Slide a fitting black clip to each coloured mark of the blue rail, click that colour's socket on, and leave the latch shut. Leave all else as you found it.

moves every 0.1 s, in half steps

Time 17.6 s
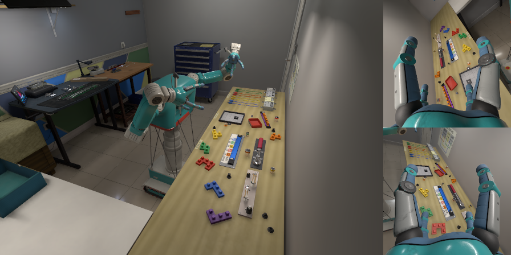C532 R505596474576531557545539419126t500427623i572500623m500572623r428500623e432641468 L572598608479542411402495520126t500573623i573500623m500427623r427500623e576636695

R498452501e499454503 L500452500e494456499
R497456499e497456502 L499456498e494456502
R499456498e498458501 L498456501e494458502
R500458500e499460503 L498458501e496462501
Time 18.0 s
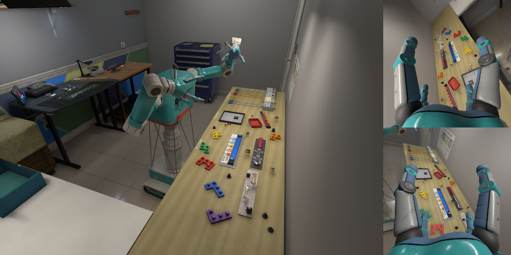C532 R505586474576531557545539419126t500427623i572500623m500572623r428500623e432631468 L572589608479542411402495520126t500573623i573500623m500427623r427500623e574626695

R499456503e499458503 L498458501e496460498
R498454501e499456503 L498454501e496458498
R498454501e499456503 L498454501e496456501
R500456500e499456503 L500454500e496456501
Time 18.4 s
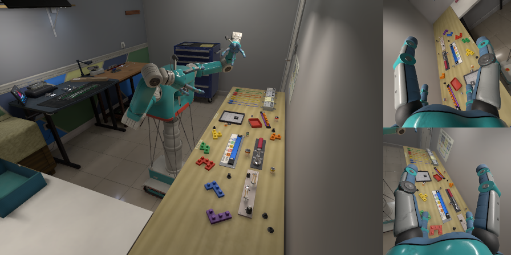C532 R505577474576531557545539419126t500427623i572500623m500572623r428500623e432621469 L572579608479542412402495520126t500573623i573500623m500427623r427500623e573617695

R500454500e499456503 L500454500e496456501
R498452501e499454503 L498452501e497454499
R498460501e498462501 L498460501e497464499
R498464501e500466500 L498464501e497468499
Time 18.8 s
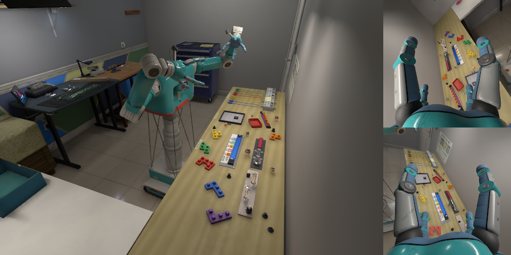C532 R505568474576531557545539419126t500427623i572500623m500572623r428500623e432612469 L572571608479542412402495520126t500573623i573500623m500427623r427500623e573608695

R500462500e501462502 L500462500e497464499
R498456501e498458501 L498458501e497458502
R497454499e498456501 L498454501e498456501
R497456499e500456500 L498454501e497456499
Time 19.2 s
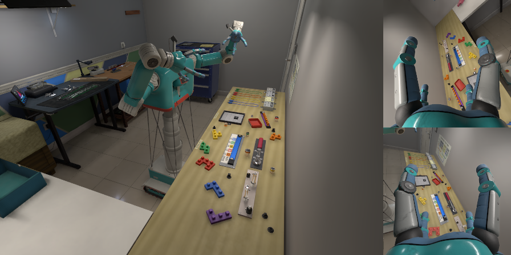C532 R505559474576531557545539419126t500427623i572500623m500572623r428500623e432603469 L572561608479542411402495520126t500573623i573500623m500427623r427500623e572599695

R500460500e500460500 L500460500e497460499
R501464502e498464501 L500464500e498466501
R498472501e498472501 L498472501e501474502
R498480501e497480499 L498478501e498480501
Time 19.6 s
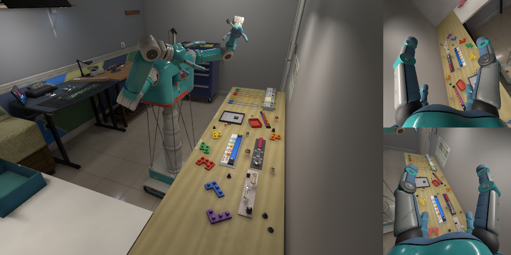C532 R505553474576531557545539419126t500427623i572500623m500572623r428500623e431595470 L573555608479542411402495520126t500573623i573500623m500427623r427500623e572592695

R498488501e498488501 L497486499e499488503
R498494501501500502500 L498494501501500502500
L498496501
hold
hold
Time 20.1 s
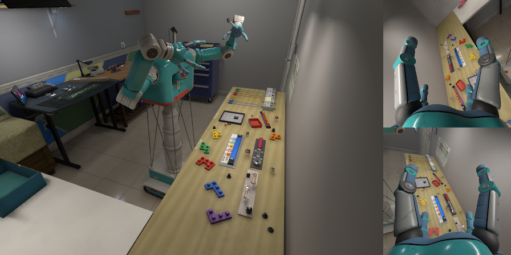C532 R505552474576531557545539420126t500427623i572500623m500572623r428500623e431594470 L573554608479542412402494520126t500573623i573500623m500427623r427500623e572590695

B500500499
B500500494
B500500486
B500500476
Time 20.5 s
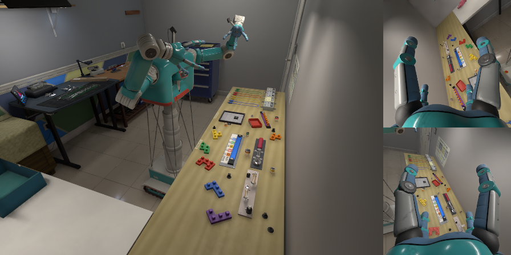C532 R504552473576531556543540419126t500427623i572500623m500572623r428500623e429593470 L573554606478542412403494522126t500573623i573500623m500427623r427500623e573590694

R493496500 L496496501 B500499467
B500498460
B500497454
L501498497 B500496448
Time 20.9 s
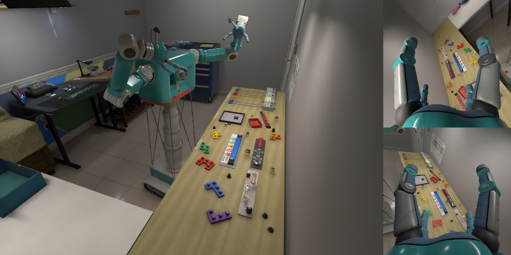C532 R487552470582531547534539415126t500427623i572500623m500572623r428500623e413593475 L571554594468542415406494533126t500573623i573500623m500427623r427500623e582590681

R498496501 B500494442
B500493437
B500491431
R499498498 L499498498 B501488427
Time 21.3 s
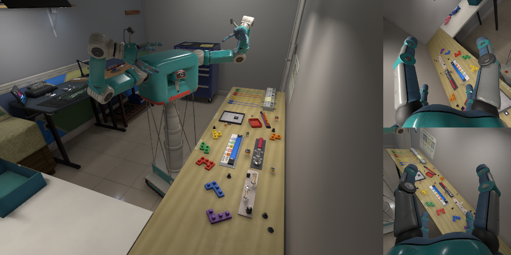C532 R460552469590531531517539410126t500427623i572500623m500572623r428500623e389593488 L566554574453542423413494550126t500573623i573500623m500427623r427500623e593590658

B501486423
B502484423
B503482420
B503479422
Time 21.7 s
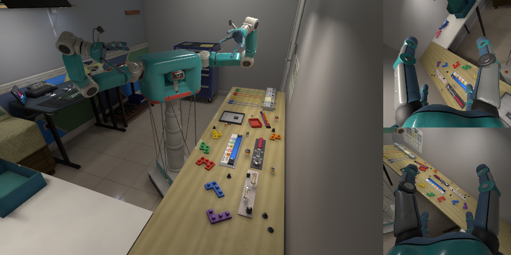C532 R426552474595531508494539408126t500427623i572500623m500572623r428500623e361593510 L555554550435542437429494570126t500573623i573500623m500427623r427500623e601590624

B503477427
B504474429
B503472431
B503470439
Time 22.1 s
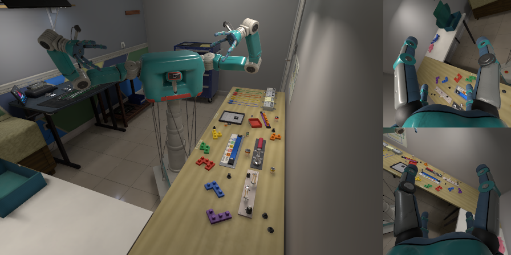C532 R394552486594531484472539412126t500427623i572500623m500572623r428500623e341593537 L538554528421542455448494585126t500573623i573500623m500427623r427500623e601590589

B502467440
B502465444
B501463454
B501461459
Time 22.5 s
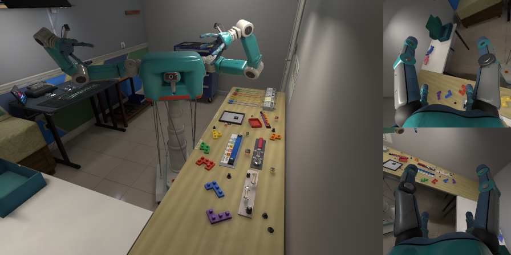C532 R371552501589531465455539420126t500427623i572500623m500572623r428500623e329593562 L520554513414542472466494594126t500573623i573500623m500427623r427500623e595590560

B500459463
B500457472
R501500497 B499456477
B499454483
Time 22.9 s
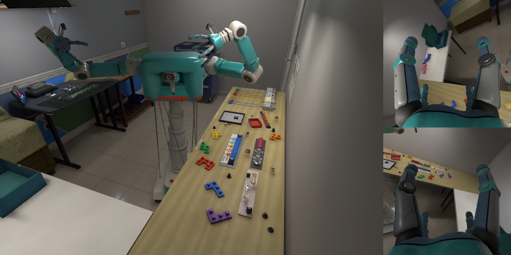C532 R359552512583531454445539426126t500427623i572500623m500572623r428500623e325593578 L508554505411542483478494597126t500573623i573500623m500427623r427500623e588590542

B498453490
L501496504 B498452497
B499452502
R504496502 L502498503 B505452503
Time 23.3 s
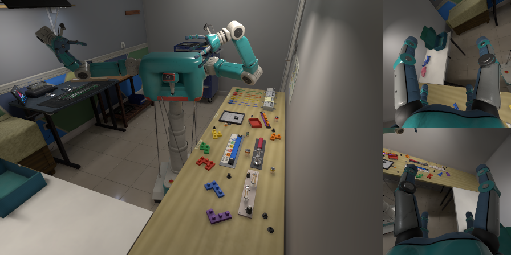C532 R355552515581531451442539429126t500427623i572500623m500572623r428500623e324593583 L505554502410542486482494598126t500573623i573500623m500427623r427500623e585590536

B517451512
B528452519
R500502486 B538453521
B546454522
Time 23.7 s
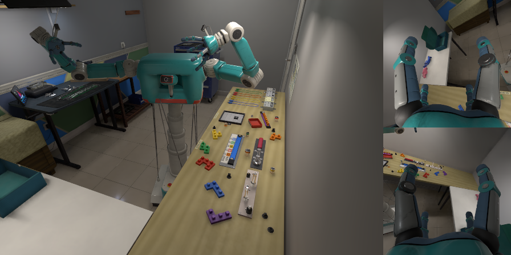C532 R353552504580531450441539430126t500427623i572500623m500572623r428500623e322593572 L502554488410542488484494599126t500573623i573500623m500427623r427500623e583590521

B554455522
B558456523
B560457523
B561458523
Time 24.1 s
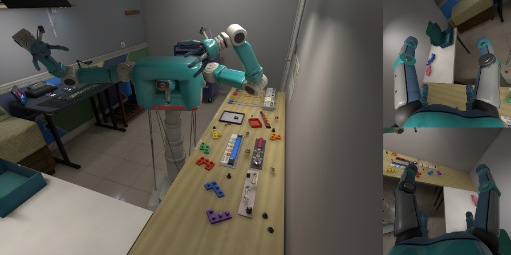C532 R350552477580531450441539430126t500427623i572500623m500572623r428500623e320593546 L499554462410542488484494599126t500573623i573500623m500427623r427500623e581590494

B558459523
B552460523
B545461524
B537462524
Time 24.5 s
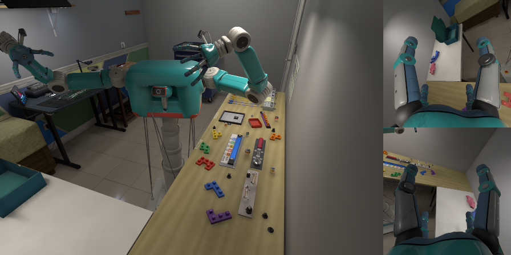C532 R348552453581531450441540430126t500427623i572500623m500572623r428500623e318593522 L497554438410542488484494599126t500573623i573500623m500427623r427500623e579590470

B527462524
R502496506 L502496506 B515462524
B504462525
B498462529
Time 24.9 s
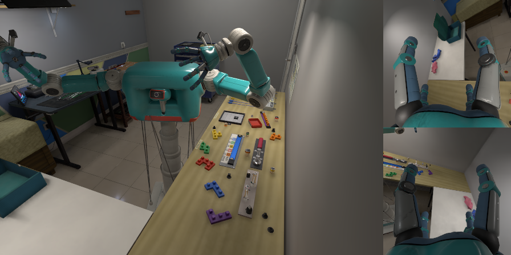C532 R349552442582531451442539428126t500427623i572500623m500572623r428500623e318593510 L498554430410542486482494598126t500573623i573500623m500427623r427500623e579590464

B496464522
B496465511
B498466520
B498466532
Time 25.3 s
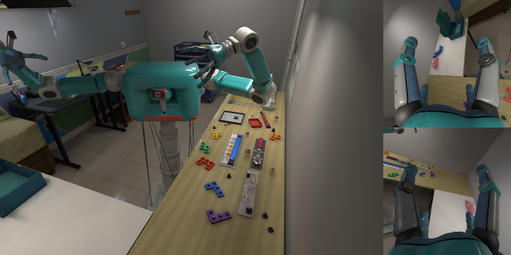C532 R354552436584531456446540425126t500427623i572500623m500572623r428500623e319593502 L504554433411542481477494597126t500573623i573500623m500427623r427500623e583590471

B498467545
R506496501 B497469544
L499500498 B498470545
R499500498 B499472552
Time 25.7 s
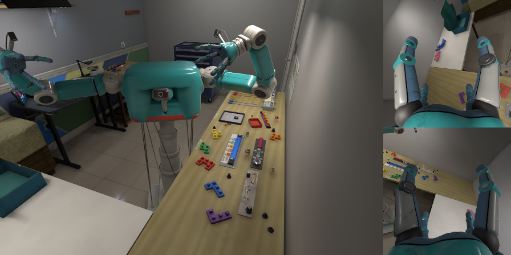C532 R368552423589531468457539419126t500427623i572500623m500572623r428500623e324593483 L517554440415542469464494593126t500573623i573500623m500427623r427500623e590590489

B500473560
R504498499 B500475567
L503498501 B500477570
B500480573
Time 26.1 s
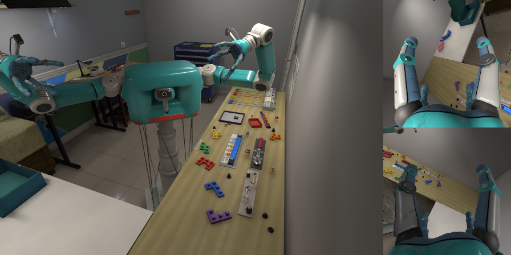C532 R391552407594531486473539412126t500427623i572500623m500572623r428500623e336593457 L533554452422542454447494584126t500573623i573500623m500427623r427500623e595590514

B501482574
B502485578
R502498499 B503487582
B504489586
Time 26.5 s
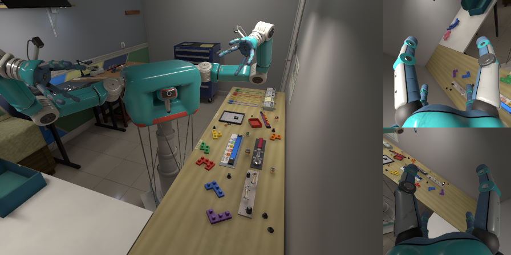C532 R420552394595531507493539408126t500427623i572500623m500572623r428500623e355593431 L549554470434542437429494571126t500573623i573500623m500427623r427500623e596590543

L501498502 B504492587
L501498502 B505494587
B506497586
B507500586
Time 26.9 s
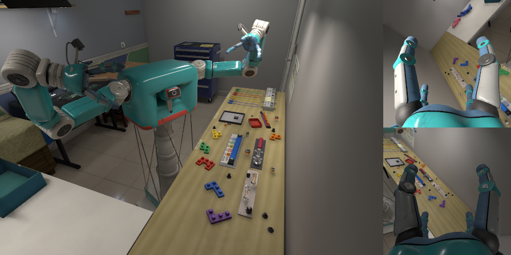C532 R456552387590531530516539410126t500427623i572500623m500572623r428500623e384593407 L562554493452542423414494551126t500573623i573500623m500427623r427500623e590590576

B507502586
R501498502 B507504584
B506506580
B506509574
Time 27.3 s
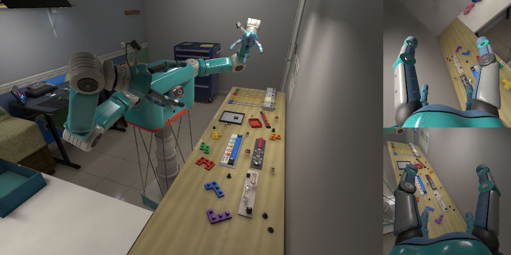C532 R494552389580531552538539417126t500427623i572500623m500572623r428500623e419593390 L570554518473542413404494528126t500573623i573500623m500427623r427500623e576590605

L500498500 B506512569
B506514564
R500498500 B505516555
B504518548
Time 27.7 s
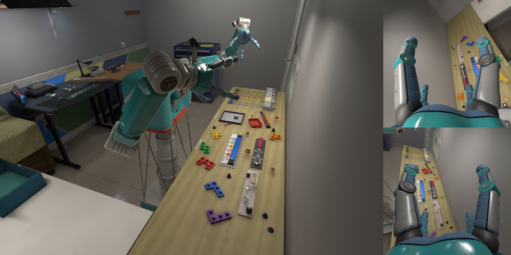C532 R527552398566531568556539427126t500427623i572500623m500572623r428500623e454593382 L573554540492542410400494506126t500573623i573500623m500427623r427500623e559590626

B503521544
B502522543
B502524540
R497498499 B502525539
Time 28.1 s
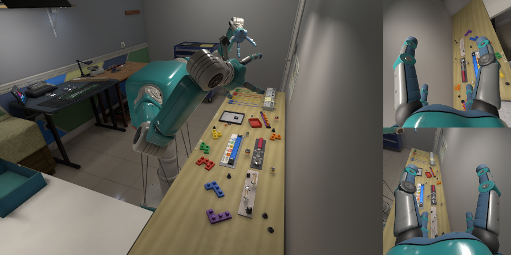C532 R545552406557531576565539435126t500427623i572500623m500572623r428500623e474593381 L572554553504542409400494493126t500573623i573500623m500427623r427500623e547590637

B502527533
B503528528
B504529526
L498496501 B504530516
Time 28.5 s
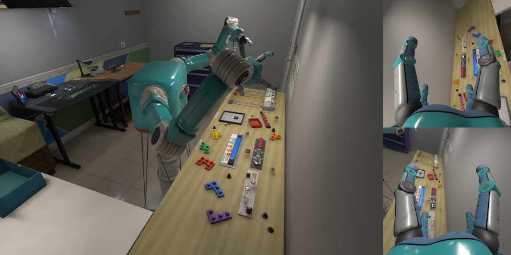C532 R554552412551531580570539441126t500427623i572500623m500572623r428500623e487593382 L570554562512542410401494484126t500573623i573500623m500427623r427500623e538590643

B504531507
R493496497
hold
hold
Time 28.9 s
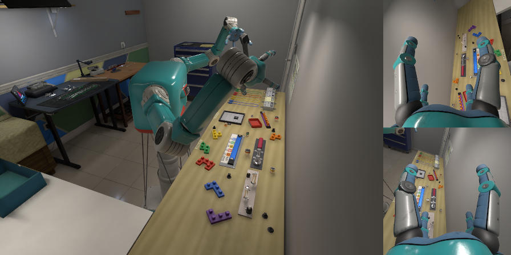C532 R556552413550531581571539441126t500427623i572500623m500572623r428500623e488593382 L569554562513542410402494483126t500573623i573500623m500427623r427500623e537590643

hold
hold
hold
L497498499
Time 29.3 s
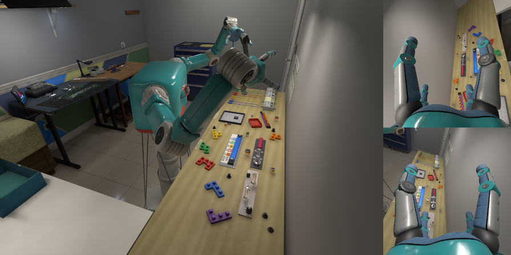C532 R556552413550531581571539441126t500427623i572500623m500572623r428500623e488593382 L570554562513542410402494483126t500573623i573500623m500427623r427500623e537590643

hold
hold
R502504503498500501500t500502500i499500500m500499500r501500500 B500500500
R507512507497500502500t500510500i490500500m500490500r510500500
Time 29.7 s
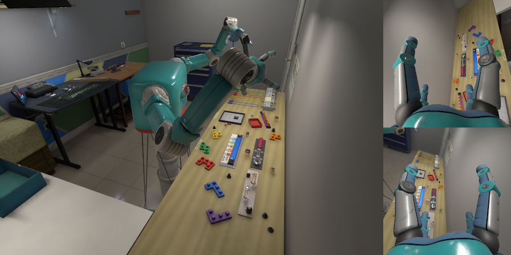C532 R557552414549532581571539442126t500428623i572500623m500572623r428500623e489593382 L569555563513542410402494483126t500573623i573500623m500427623r427500623e535590643

R515532519491500508500t500512500i488500500m500488500r512500500
R527552518486502512500t500511499i489500499m500489499r511500499 L501498494500502500500
R535574524484500516500t500507499i490500499m500490499r510500499 L506500491
R534580533481498518500t500506500i489500500m500489500r511500500 L496496498
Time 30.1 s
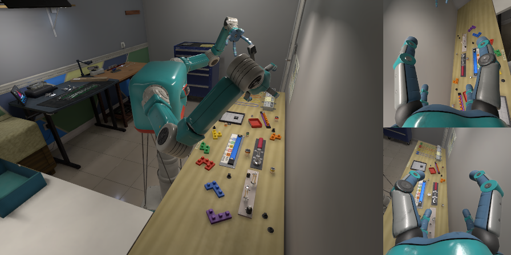C532 R562564418546543577567540438103t500442623i558500623m500558623r442500623e490595382 L570555562512542410401494484126t500573623i573500623m500427623r427500623e537590643

R534580540478498517500t500505500i488500500m500488500r512500500
R536582543478496514500t500505500i488500500m500488500r512500500 L497496507
R533586543478494514500t500506500i488500500m500488500r512500500 L501498504500498500500
R528588542477494516500t500508500i488500500m500488500r512500500
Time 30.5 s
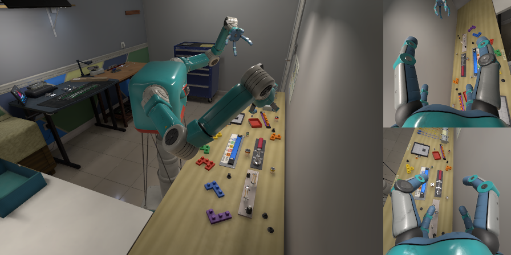C532 R570584426538561570564537433083t500448623i544500623m500544623r456500623e495599385 L570554562513542410402494483126t500573623i573500623m500427623r427500623e537590643

R519586543476494514500t500509500i488500500m500488500r512500500
R513586544476492511500t500509500i488500500m500488500r512500500
R510588544476490511500t500510500i488500500m500488500r512500500
R507588543474490512500t500512500i488500500m500488500r512500500
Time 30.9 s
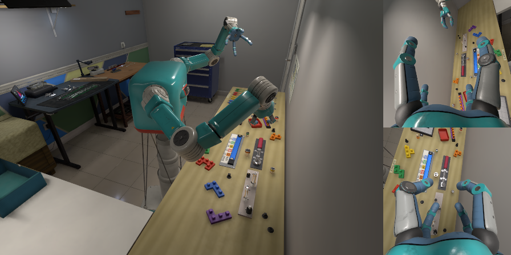C532 R574604435527576559565531430058t500459623i531500623m500531623r469500623e501603388 L570554562513542410402494483126t500573623i573500623m500427623r427500623e537590643

R500588543474488512500t500512500i488500500m500488500r512500500
R494586545473486511500t500512500i494500500m500494500r506500500 L497498502
R491588544474484508500t500512500i494500500m500494500r506500500
R487588545474484508500t500511500
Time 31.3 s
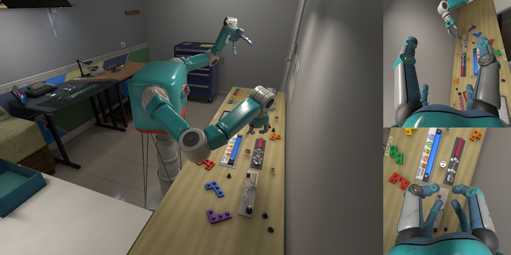C532 R574624445515588545570522432033t500474623i521500623m500521623r479500623e506607392 L570554562513542410402494483126t500573623i573500623m500427623r427500623e537590643

R481586544473482506500t500508497i485500494m500485494r515500494
R476586543473480506500t500502500i499500500m500499500r501500500
R470582542474478505500t500507497i490500495m500490495r510500495
R467580541473476503500t500515493i482500489m500482489r518500489
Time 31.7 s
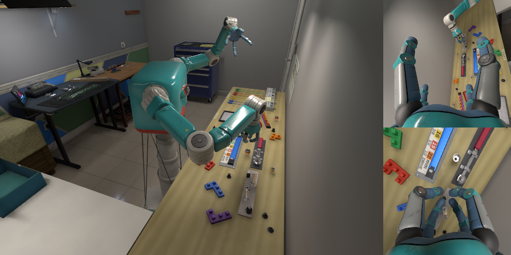C532 R569644454505596527579513439018t500482622i514500621m500514621r486500621e511613397 L570554562513542410402494483126t500573623i573500623m500427623r427500623e537590643

R466576539473474503500t500500501i501500500m500501500r499500500
R462572537477474501500i510500505m500510505r490500505
R460566534478474500500
R459560529481476501500
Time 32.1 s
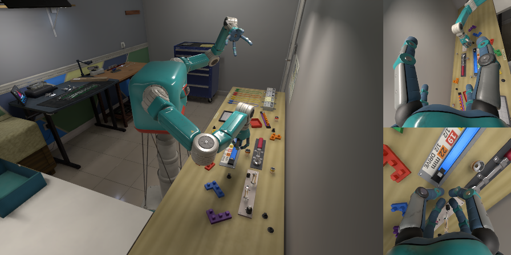C532 R561661462501600509589504454019t500483623i515500622m500515622r485500622e515619402 L570554562513542410402494483126t500573623i573500623m500427623r427500623e537590643

R466552525484480501500
R475544517488484501500
R485536510494490499500i501500500
R492528503
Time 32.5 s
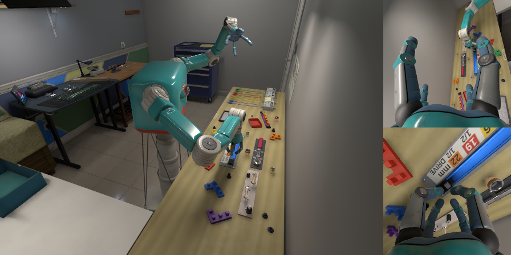C532 R556672465500600500594500465022t500482623i518500623m500518623r482500623e516623405 L570554562513542410402494483126t500573623i573500623m500427623r427500623e537590643

R497516499
R500504500
hold
hold
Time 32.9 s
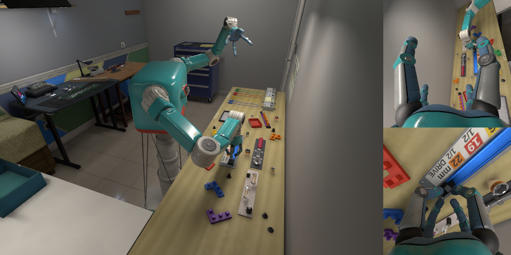C532 R556674466500600500594500465022t500482623i518500623m500518623r482500623e515624405 L570554562513542410402494483126t500573623i573500623m500427623r427500623e537590643

hold
hold
hold
R497494499
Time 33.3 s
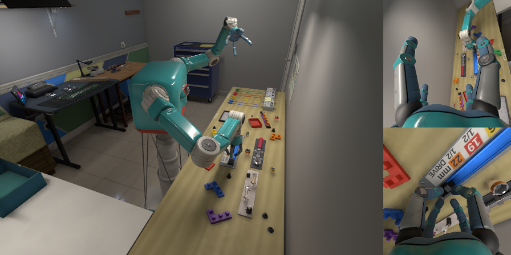C532 R556674466500600500594500465022t500482623i518500623m500518623r482500623e515624405 L570554562513542410402494483126t500573623i573500623m500427623r427500623e537590643

hold
hold
hold
R498502501
